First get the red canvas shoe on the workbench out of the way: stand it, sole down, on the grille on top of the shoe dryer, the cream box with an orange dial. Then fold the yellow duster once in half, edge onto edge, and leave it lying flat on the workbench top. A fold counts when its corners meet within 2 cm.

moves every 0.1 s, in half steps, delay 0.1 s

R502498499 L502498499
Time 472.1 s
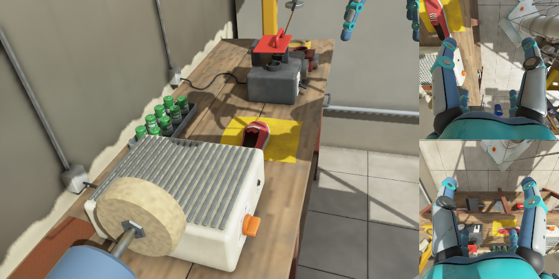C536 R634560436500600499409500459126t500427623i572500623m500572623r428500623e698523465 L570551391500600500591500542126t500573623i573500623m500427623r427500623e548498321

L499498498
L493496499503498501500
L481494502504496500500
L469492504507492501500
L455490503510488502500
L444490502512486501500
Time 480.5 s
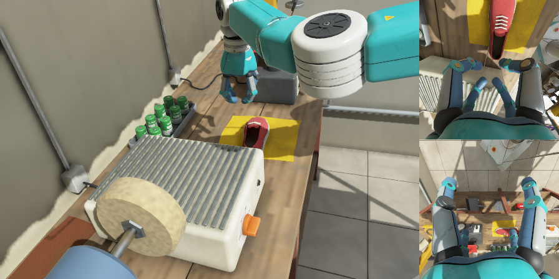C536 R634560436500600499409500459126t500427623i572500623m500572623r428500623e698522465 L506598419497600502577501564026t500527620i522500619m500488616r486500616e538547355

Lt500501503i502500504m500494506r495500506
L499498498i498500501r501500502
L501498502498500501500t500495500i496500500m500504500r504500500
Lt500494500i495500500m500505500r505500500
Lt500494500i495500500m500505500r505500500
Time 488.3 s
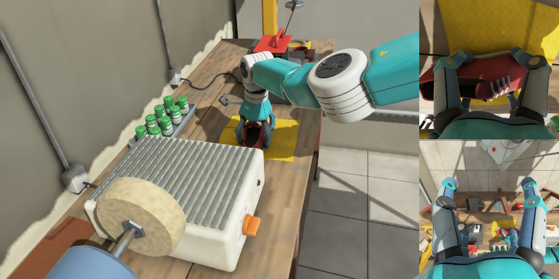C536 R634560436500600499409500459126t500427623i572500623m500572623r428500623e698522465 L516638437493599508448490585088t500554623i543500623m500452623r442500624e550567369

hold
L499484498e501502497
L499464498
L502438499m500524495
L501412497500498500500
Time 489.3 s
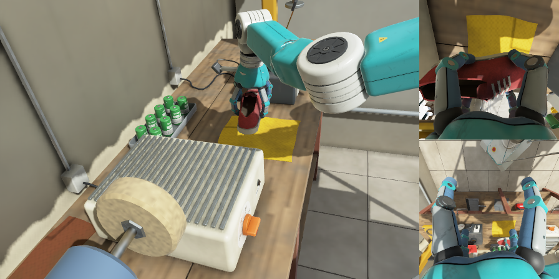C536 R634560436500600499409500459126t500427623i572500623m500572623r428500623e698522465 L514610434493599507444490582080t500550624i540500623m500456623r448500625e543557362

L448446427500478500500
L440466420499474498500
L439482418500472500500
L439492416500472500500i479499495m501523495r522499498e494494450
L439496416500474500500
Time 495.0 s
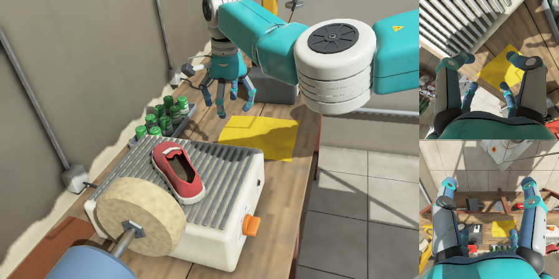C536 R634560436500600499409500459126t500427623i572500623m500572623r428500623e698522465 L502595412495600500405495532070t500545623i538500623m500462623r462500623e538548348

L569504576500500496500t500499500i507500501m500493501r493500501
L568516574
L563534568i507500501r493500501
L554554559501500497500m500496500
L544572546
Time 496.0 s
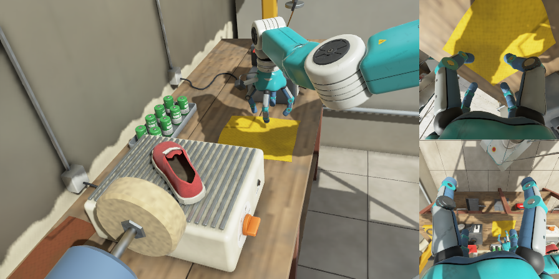C536 R634560436500600499409500459126t500427623i572500623m500572623r428500623e698522465 L528624441500600500405500531070t500541623i541500623m500458623r459500623e550564373

L500562500
L502540499
L501518497
hold
hold
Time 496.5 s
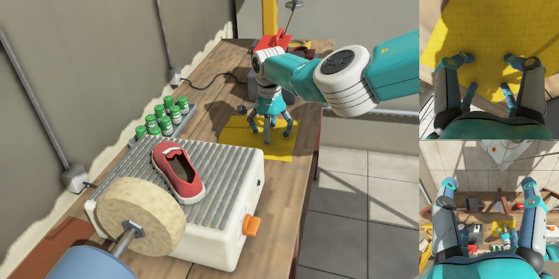C536 R634560436500600499409500459126t500427623i572500623m500572623r428500623e698522465 L528639441500600500405500531070t500541623i541500623m500458623r459500623e554569376

hold
L500498500
L500502500
L502504499
L501506497
L499506498
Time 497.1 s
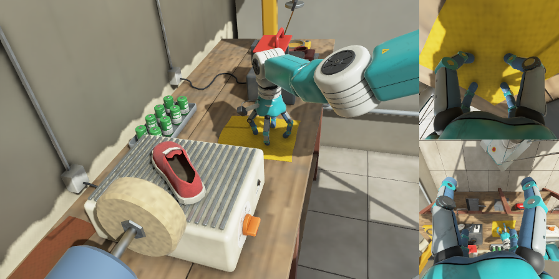C536 R634560436500600499409500459126t500427623i572500623m500572623r428500623e698522465 L528640441500600500405500531070t500541623i541500623m500458623r459500623e555569376

L501496497
L501496497
hold
hold
hold
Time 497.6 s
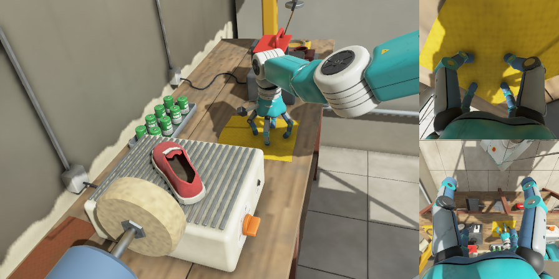C536 R634560436500600499409500459126t500427623i572500623m500572623r428500623e698522465 L528641441500600500405500531070t500541623i542500623m500458623r459500623e555569376

hold
L501500497
L507502497
L522502490500502500500
L538502482
L550502479500502500500
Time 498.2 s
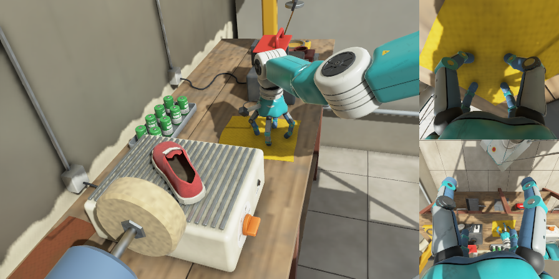C536 R634560436500600499409500459126t500427623i572500623m500572623r428500623e698522465 L530641440500600500405500531068t500541623i542500623m500459623r459500623e554570374

L555502476500502500500
L555502476500502500500
L552502478500502500500m500497501
L537502485
L524502489
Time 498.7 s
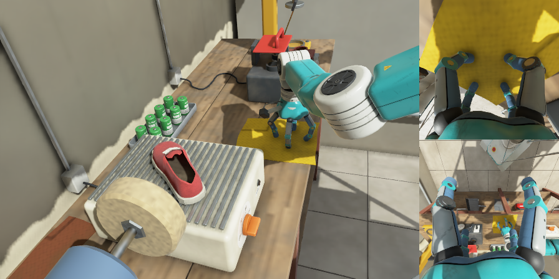C536 R634560436500600499409500459126t500427623i572500623m500572623r428500623e698522465 L543641435499600500406499533068t500541623i542500623m500460623r459500623e552574365

L514500491m500496501
L506498495
L504492498500502500500
L502482499m500496500
L502472499m500499500
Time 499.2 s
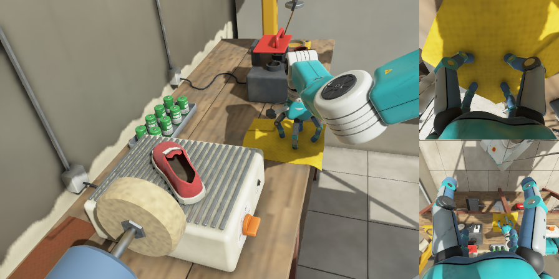C536 R634560436500600499409500459126t500427623i572500623m500572623r428500623e698522465 L546640434500600500406500534070t500541623i542500623m500458624r459500623e552574363

L499468498m500501500
L499478498
hold
Lm500501499
hold
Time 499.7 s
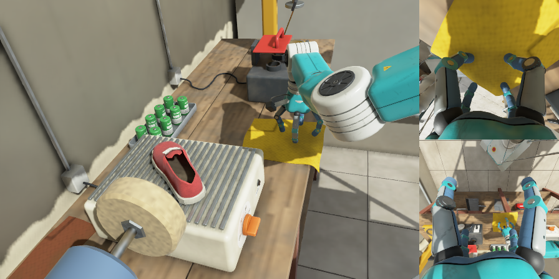C536 R634560436500600499409500459126t500427623i572500623m500572623r428500623e698522465 L546635434499600500406499534071t500541623i542500623m500457624r459500623e550572363

hold
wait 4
Lt500513500i510500500m500506501r490500500
Lt500511500i509500500m500504502r491500500
Lt500510500m500504501r492500500
Lt500506500i505500500m500504501r495500500
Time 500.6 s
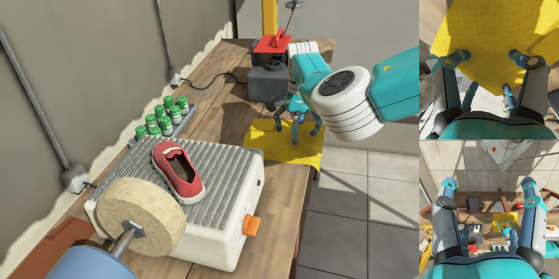C536 R634560436500600499409500459126t500427623i572500623m500572623r428500623e698522465 L546635434499600500406499534077t500551623i549500623m500461624r451500623e550572363

Lt500505501i503500501m500504502r496500501
Lt500504501i503500501m500504502
Lt500504501i503500501m500504502r497500501
Lt500505500i503500500m500504501r497500500
Lt500506500i503500501m500505501r496500501
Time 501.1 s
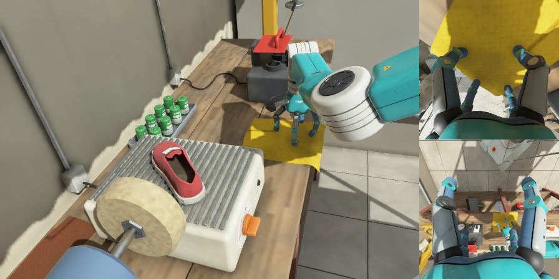C536 R634560436500600499409500459126t500427623i572500623m500572623r428500623e698522465 L546635434499600500406499534079t500559624i554500624m500466626r446500624e550572363

Lt500506499i503500500m500506500r496500500
Lt500506499i503500500m500507500r496500500
Lt500505499i504500500m500507499r496500500
L504496498t500504499m500507499
L511496499503500507500t500504499i503500500m500507499r497500500
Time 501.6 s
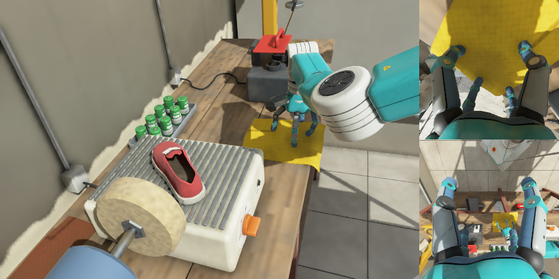C536 R634560436500600499409500459126t500427623i572500623m500572623r428500623e698522465 L546635434499600500406499534079t500568623i559500625m500475627r440500625e550572363

L520496500506500517500i503500500m500507499r497500500
L528494498509500524500t500502500i503500500m500507499r497500500
L534494497512500530500i503500500m500507498r497500500
L539496497513500533500i503500500m500507498r497500500
L540496501513500533500i503500500m500507498r496500499
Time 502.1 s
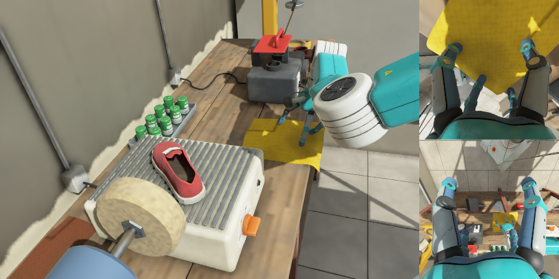C536 R634560436500600499409500459126t500427623i572500623m500572623r428500623e698522465 L552635434479597507409477534073t500572623i564500625m500485625r435500625e550574360

L538494502513500533500i503500500m500507498r496500499
L538494500513500533500i503500500m500507498r496500499
L539496497513500532500t500499500i504500499m500506497e517514517
L539498499513500532500i504500499m500504498r497500499e513502527
L540500501513500533500i504500499e507484548
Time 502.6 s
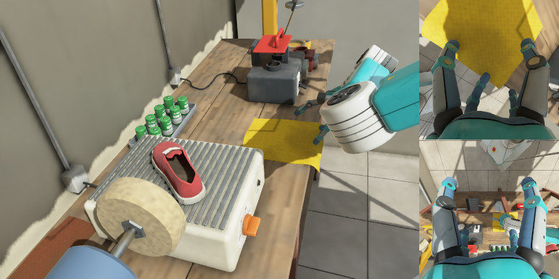C536 R634560436500600499409500459126t500427623i572500623m500572623r428500623e698522465 L562634435450584519421446529063t500571623i569500624m500495621r430500624e554578362

L539506499512500534500e504460573
L537520494511500532500m500501500e515450593
L532534492511500532500r499500500e533462595
L528556489510500531500e557492584
L519568489511498528500e571516566
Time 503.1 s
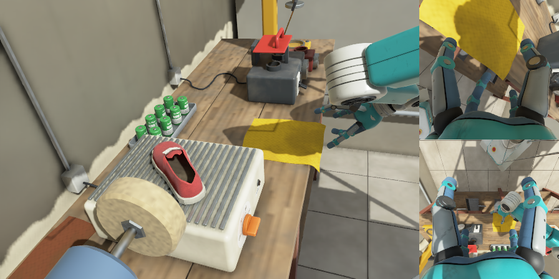C536 R634560436500600499409500459126t500427623i572500623m500572623r428500623e698522465 L571639435426561528443421522061t500571623i572500623m500496621r427500623e559570382

L493558499508500518500e553512546
L468538511504500509500e527496529
L462520513e512486521
L469508510e502488510
L478496506
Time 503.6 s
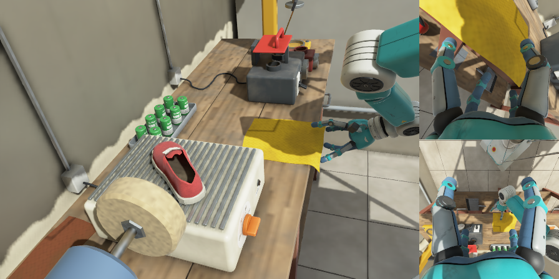C536 R634560436500600499409500459126t500427623i572500623m500572623r428500623e698522465 L566651437419550530453413517061t500570623i572500623m500496621r427500623e570570394

L482488504498500501500
L490478502
L497470499
L501468497
L499470498
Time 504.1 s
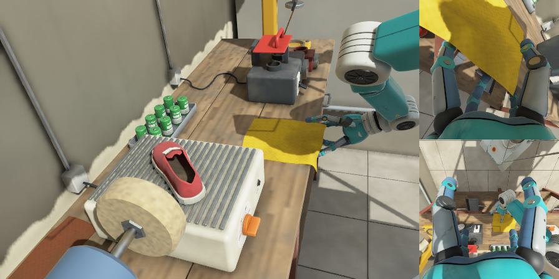C536 R634560436500600499409500459126t500427623i572500623m500572623r428500623e698522465 L563646438419550530453414518061t500570623i572500623m500496621r427500623e567566394

L496470500
L494472501
L496482500
hold
hold
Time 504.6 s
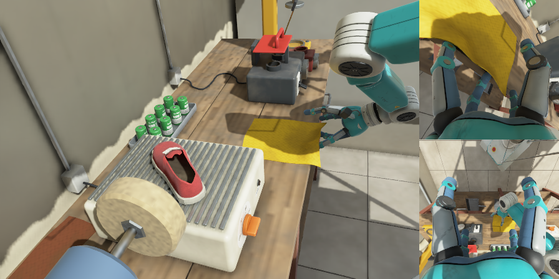C536 R634560436500600499409500459126t500427623i572500623m500572623r428500623e698522465 L562641438419550530453414518061t500570623i572500623m500496621r427500623e564561394

hold
hold
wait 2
Lt500492501
Lt500482504
Lt500482504
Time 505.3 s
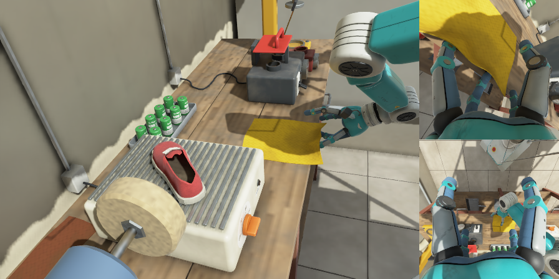C536 R634560436500600499409500459126t500427623i572500623m500572623r428500623e698522465 L562641438419550530453414518056t500566624i572500623m500496621r427500623e564561394

Lt500481502
L502496499t500482500
Lt500483500
Lt500487500
Lt500488500
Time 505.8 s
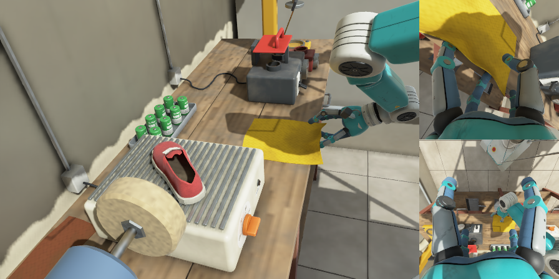C536 R634560436500600499409500459126t500427623i572500623m500572623r428500623e698522465 L562641438419550530453414518027t500537627i572500623m500496621r427500623e564561394

Lt500488499
Lt500488498
Lt500488498
Lt500488498
Lt500489497
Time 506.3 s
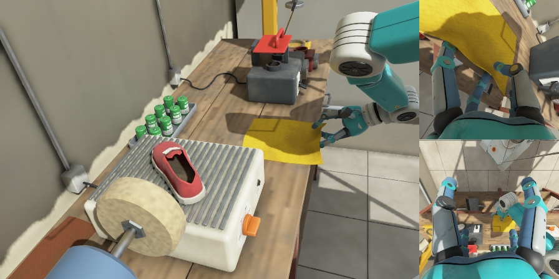C536 R634560436500600499409500459126t500427623i572500623m500572623r428500623e698522465 L562641438419550530453414518008t500518625i572500623m500496621r427500623e564561394

L497496499t500488496
L493494499t500488495
L492494502t500490496
L494496501
hold
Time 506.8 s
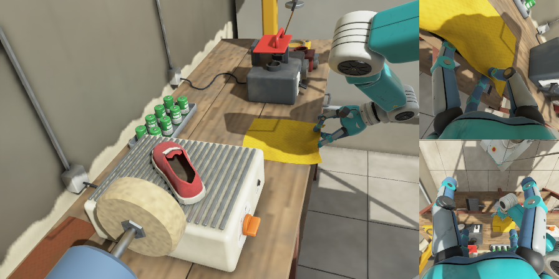C536 R634560436500600499409500459126t500427623i572500623m500572623r428500623e698522465 L561640438419550530453414518000t500506622i572500623m500494622r427500623e563561394

L499496498
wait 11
L500496500
L494486501500498496500
L487476501498496490500
L486472502495494489500
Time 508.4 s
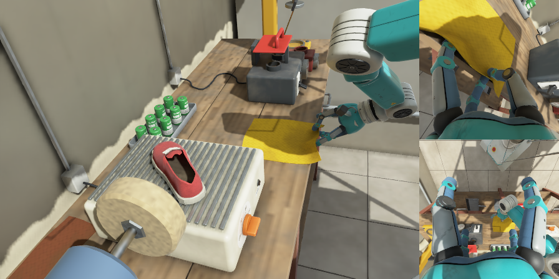C536 R634560436500600499409500459126t500427623i572500623m500572623r428500623e698522465 L559638439420552529451415517000t500505622i572500623m500493622r427500623e562559393

L486472502496496491500
L492482502499498494500
L497492499
hold
hold
hold
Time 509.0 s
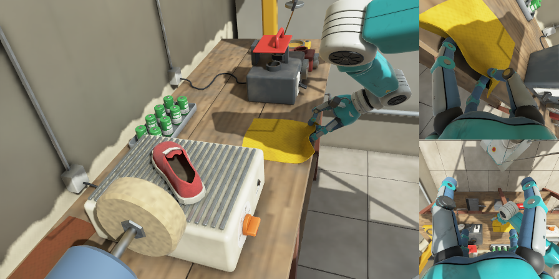C536 R634560436500600499409500459126t500427623i572500623m500572623r428500623e698522465 L557634439422558526445418518000t500505622i572500623m500493622r427500623e558554392

hold
L500494500
L492482502502506495500
L481466502505512487500
L473454504509516481500
L468450508510516478500e452434454
L460454514512508479500t500494497
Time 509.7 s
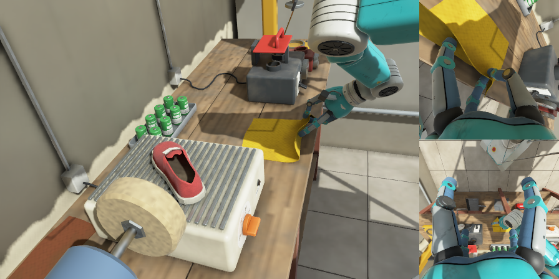C536 R634560436500600499409500459126t500427623i572500623m500572623r428500623e698522465 L552627441432564536438424519000t500505622i572500623m500493622r427500623e551547386

L454464519512498479500
L448472522509492481500
L447478523506490484500
L452488520503490488500
L463494515498492492500
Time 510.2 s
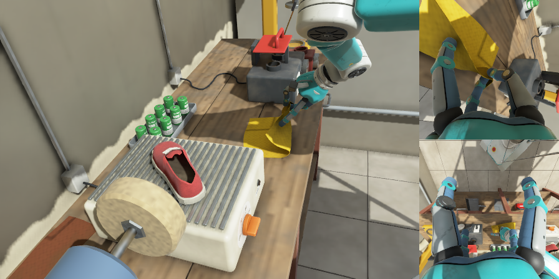C536 R634560436500600499409500459126t500427623i572500623m500572623r428500623e698522465 L539620447442572539425434511000t500504622i572500623m500493623r427500623e544536377

L479496508498494496500
hold
hold
L501498497
hold
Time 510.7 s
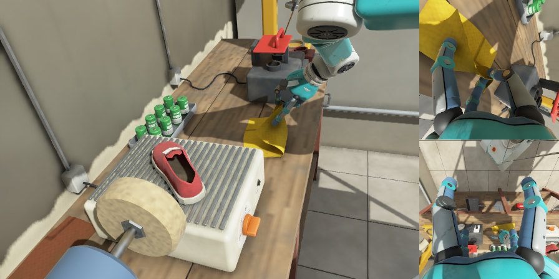C536 R634560436500600499409500459126t500427623i572500623m500572623r428500623e698522465 L535620448443574537423436508000t500504622i572500623m500493623r427500623e544536376

hold
hold
hold
hold
hold
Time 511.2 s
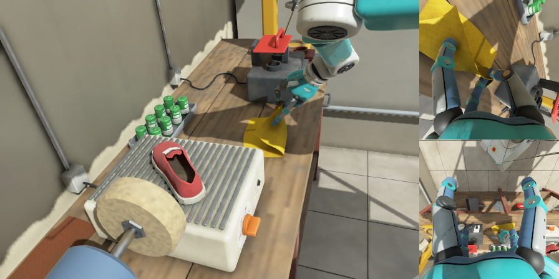C536 R634560436500600499409500459126t500427623i572500623m500572623r428500623e698522465 L535620448443574537423436508000t500504622i572500623m500493623r427500623e544536376

hold
hold
hold
hold
hold
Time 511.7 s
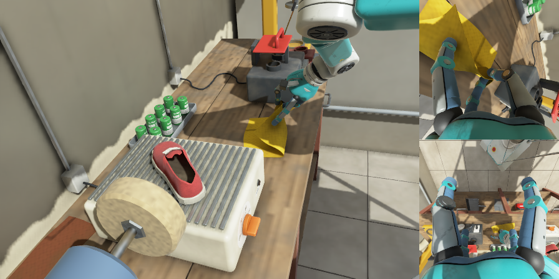C536 R634560436500600499409500459126t500427623i572500623m500572623r428500623e698522465 L535620448443574537423436508000t500504622i572500623m500493623r427500623e544536376

hold
hold
hold
hold
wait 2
L492498502494494492500
